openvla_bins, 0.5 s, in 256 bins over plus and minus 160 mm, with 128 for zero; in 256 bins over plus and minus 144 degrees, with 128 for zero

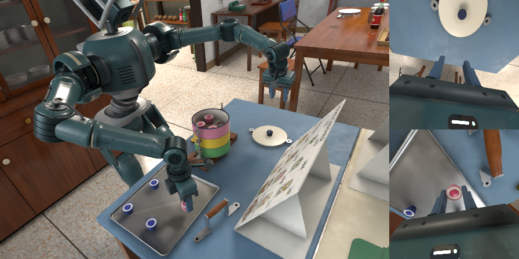R -26 225 754, 12 82 57, 46 46 -76, 35. L 345 -135 1008, 26 66 71, -79 -27 54, 44. Base. Camera 667, -11 -81 -57

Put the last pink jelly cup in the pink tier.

145 33 129 128 128 128 70 128 128 128 128 128 128 103 128 128 128
